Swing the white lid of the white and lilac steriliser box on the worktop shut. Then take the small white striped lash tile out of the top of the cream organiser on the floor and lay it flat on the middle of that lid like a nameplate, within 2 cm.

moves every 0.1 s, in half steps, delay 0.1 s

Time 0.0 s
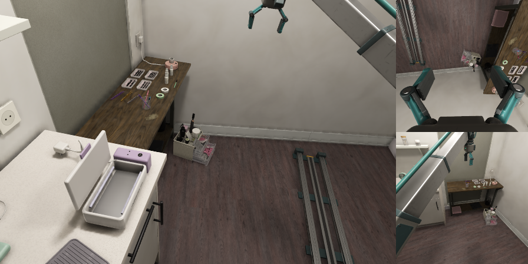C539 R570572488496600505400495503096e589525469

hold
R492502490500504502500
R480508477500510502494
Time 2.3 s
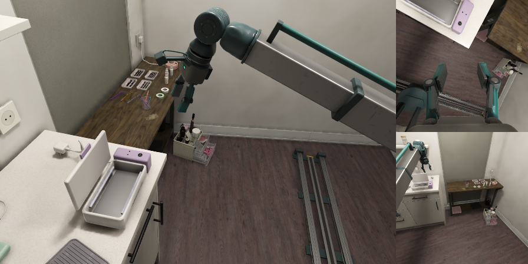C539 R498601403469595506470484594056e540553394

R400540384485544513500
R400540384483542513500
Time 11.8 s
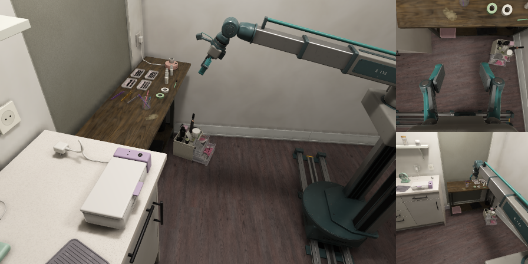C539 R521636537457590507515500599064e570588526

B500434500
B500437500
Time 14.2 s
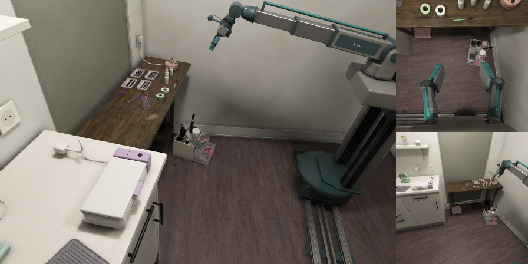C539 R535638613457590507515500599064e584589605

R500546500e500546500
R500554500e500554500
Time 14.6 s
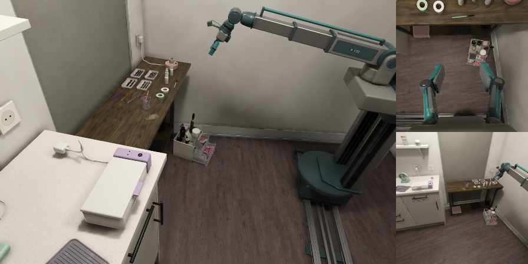C539 R535646613457590507515500599064e584596605

R500562500e500562502
R500556500e500556500
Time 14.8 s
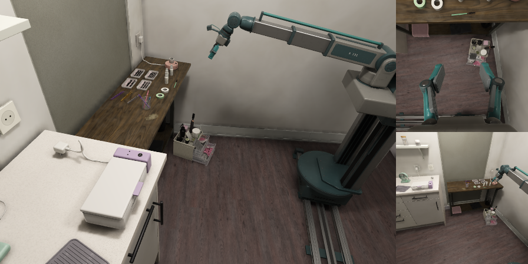C539 R535651613457590507515500599064e584602605

R500552500e500552500
R500546500e500546500
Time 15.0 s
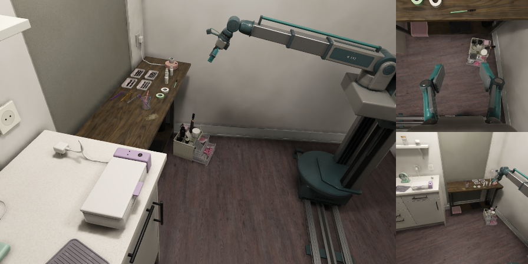C539 R535656613457590507515500599064e584607605

R500542500e500542500
R500542500e500542500
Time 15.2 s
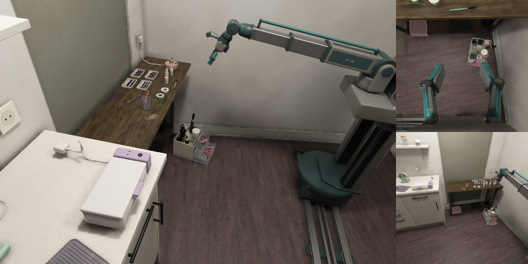C539 R535660613457590507515500599064e584611605

R500540500e500542500
R500546500e500548500
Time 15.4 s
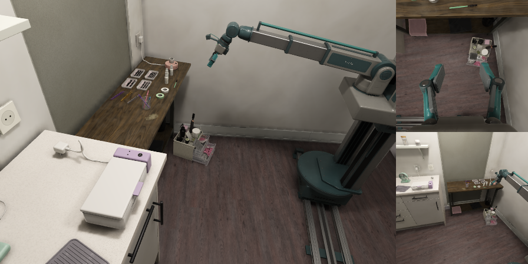C539 R535664613457590507515500599064e584614605

R500552500e500552500
R500554500e500554500
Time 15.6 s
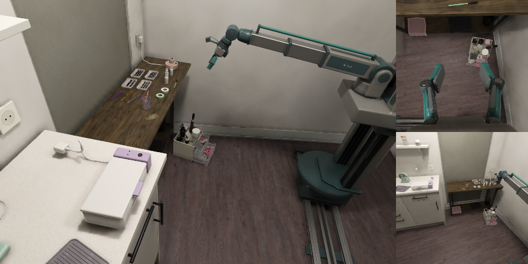C539 R535668613457590507515500599064e584618605

R500552500e500552500
R500554500e500554500
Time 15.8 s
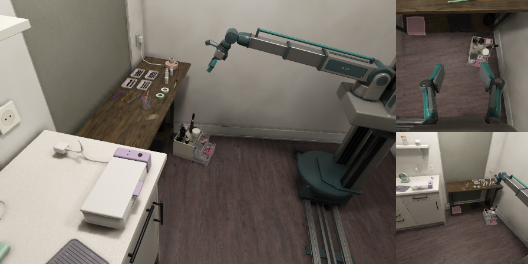C539 R535672613457590507515500599064e584623605

R500554500e500554500
R500552500e500552500
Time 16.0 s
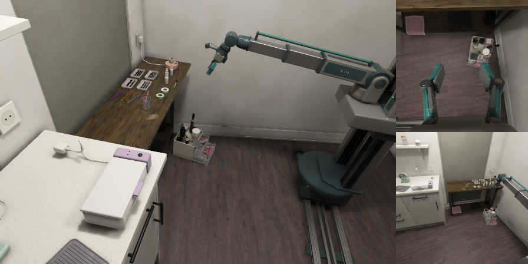C539 R535677613457590507515500599064e584627605

R500550500e500550500
R500550500e500550500
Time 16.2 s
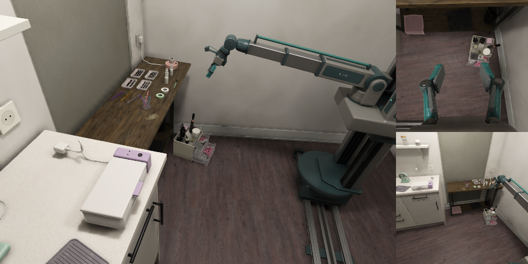C539 R535681613457590507515500599064e584632605

R500550500e500550500
R500550500e500550500
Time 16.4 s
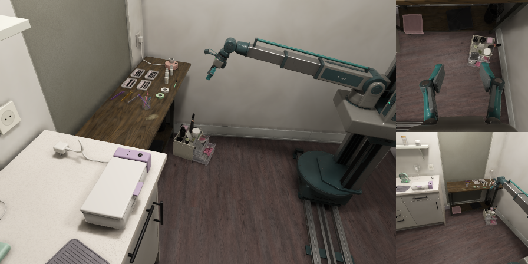C539 R535685613457590507515500599064e584636605

R500552500e500552500
R500550500e500550500
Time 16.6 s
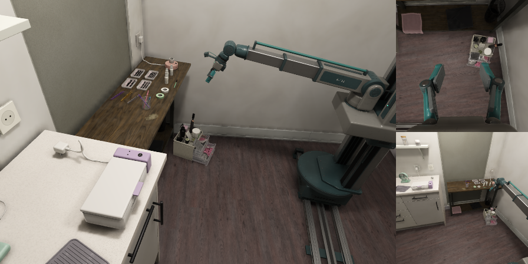C539 R535690613457590507515500599064e584640605

R500550500e500550500
R500550500e500550500
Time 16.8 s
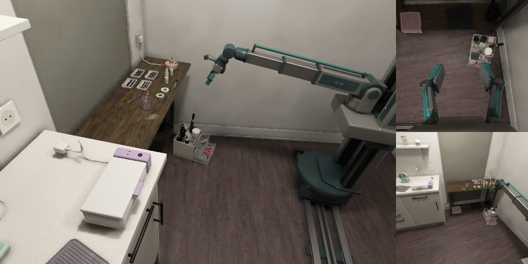C539 R535694613457590507515500599064e584644605

R500550500e500552500
R500554500e500554500
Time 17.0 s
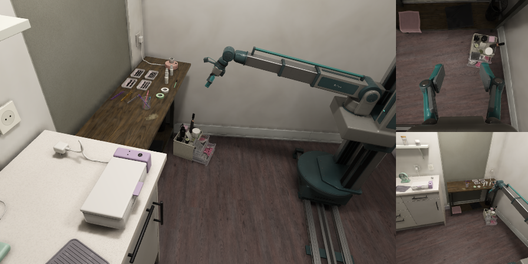C539 R535698613457590507515500599064e584649605

R500554500e500554500
R500554500e500554500
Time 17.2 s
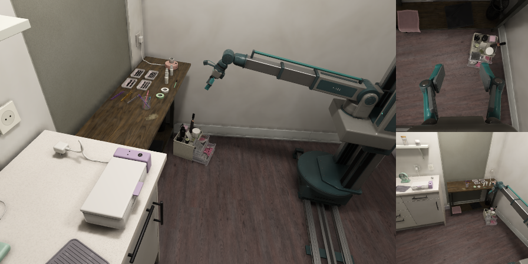C539 R535703613457590507515500599064e584653605

R500554500e500554500
R500556500e500556500
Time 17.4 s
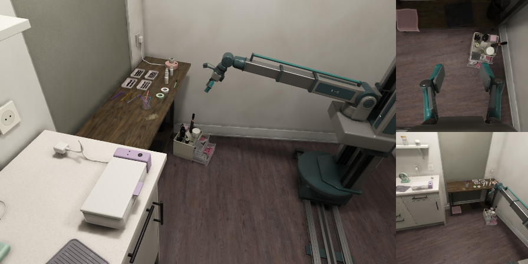C539 R535707613457590507515500599064e584658605

R500556500e500556500
R500552500e500552500
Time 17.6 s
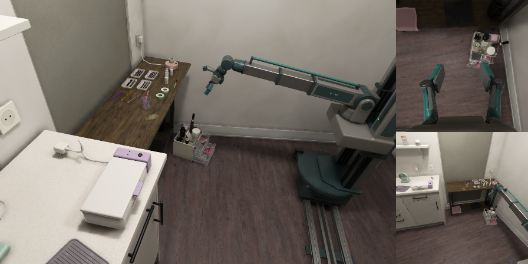C539 R535712613457590507515500599064e584662605

R500546500e500546500
R500536500e500538500
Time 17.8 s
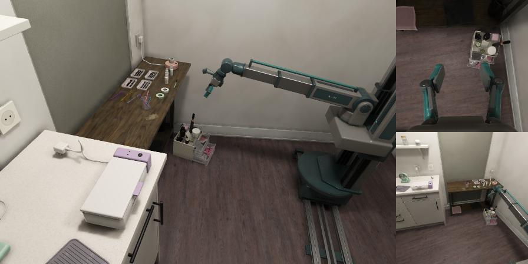C539 R535716613457590507515500599064e584667605

R500528500e500530502
R500518500
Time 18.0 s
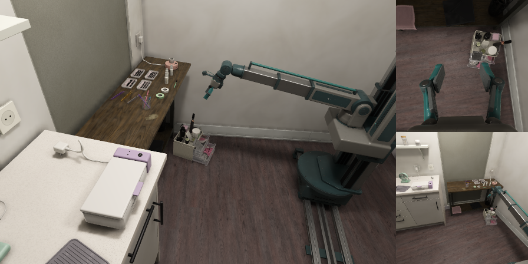C539 R535719613457590507515500599064e584670605

hold
hold
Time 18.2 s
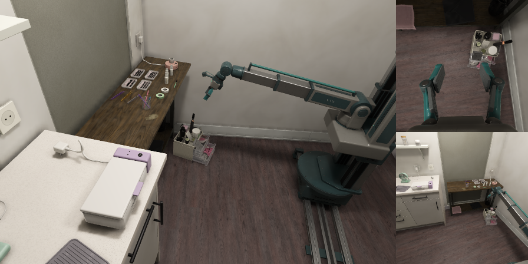C539 R535721613457590507515500599064e584672605

hold
R500520508
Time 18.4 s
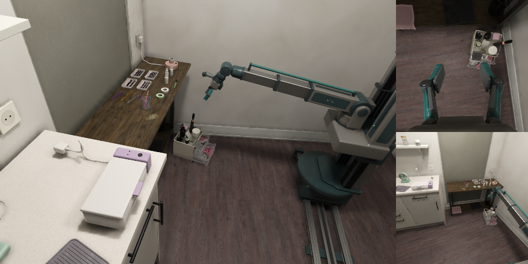C539 R535721613457590507515500599064e584672605

R500538518500502500500
R499568533500504500500
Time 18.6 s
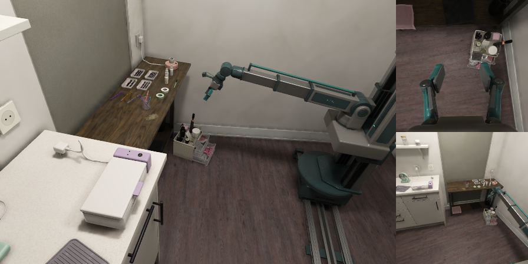C539 R535722613457590507515500599064e584673605

R498588545500506502500
R498606555502508502500
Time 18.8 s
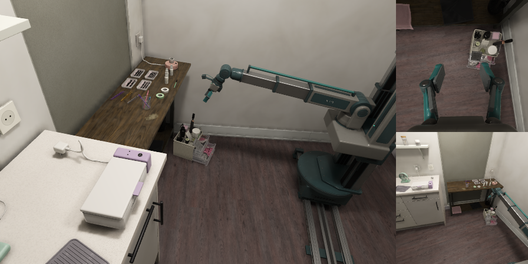C539 R535728616457590508517500599064e584677607

R499616559502508502500
R499620559502508502500
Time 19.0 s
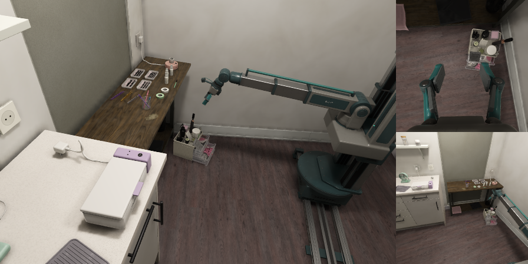C539 R535737621457590509519500598064e584685611

R501620560500508500500
R501620562500510500500
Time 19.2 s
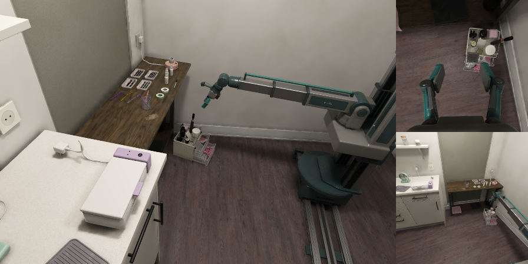C539 R535747626456589510521499598064e584694614

R501620562500510500500
R499620561502508502500
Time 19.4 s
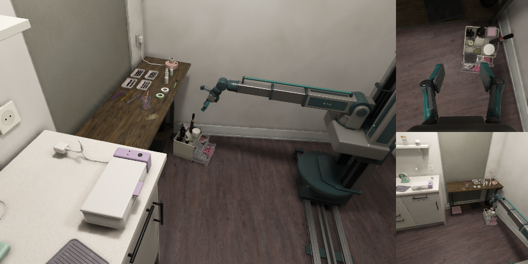C539 R535757631457589511524500597064e584703618

R499620561502508502500
R499620559502508502500
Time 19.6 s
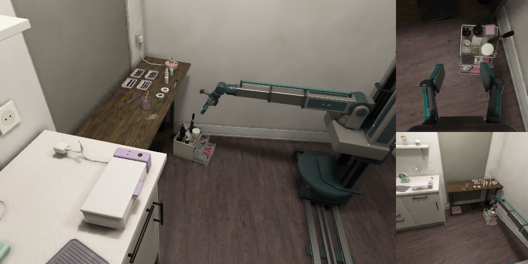C539 R535767636456589512526500597064e584712622

R499620559502508500500
R499620561502508500500
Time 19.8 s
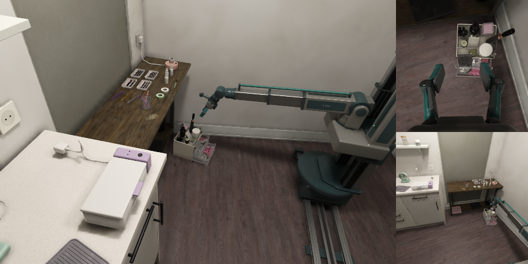C539 R535778641456589514528499596064e583721626

R497620559500508500500
R492620556500508502500
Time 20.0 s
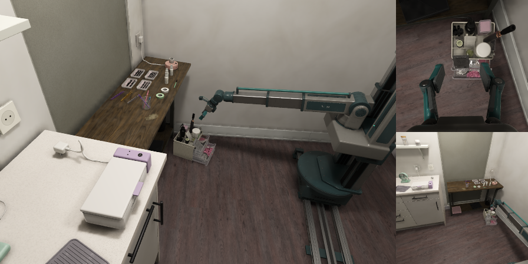C539 R534788646456589515531499595064e583730630

R485622552
R475624548502506502500
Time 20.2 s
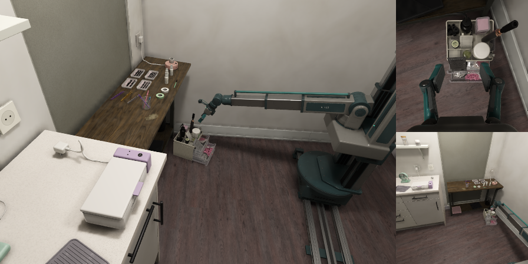C539 R534798651456589516533499594064e582739634

R466622542
R462616535
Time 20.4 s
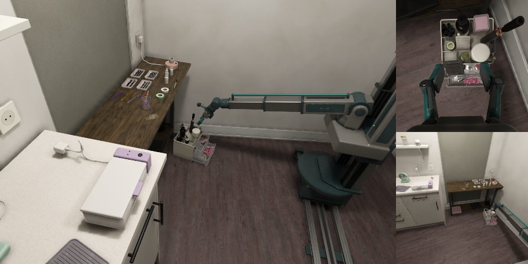C539 R531808655456588517534499594064e580749638

R459606528500502500500
R465584521
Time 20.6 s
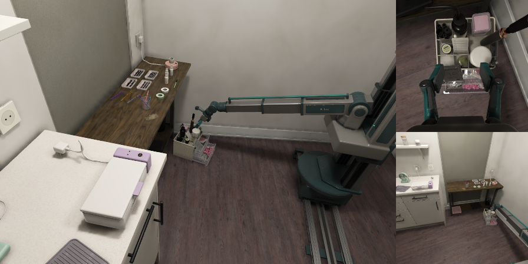C539 R528818658456588517535499594064e576758640

R472562514
R484534507
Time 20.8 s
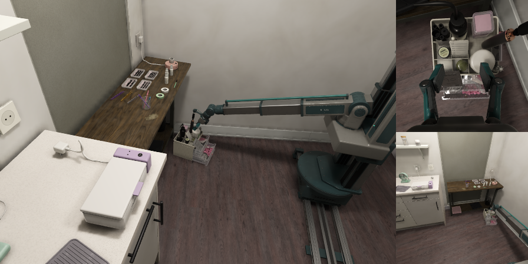C539 R525825660456588517535499594064e573765642

R493516503
hold
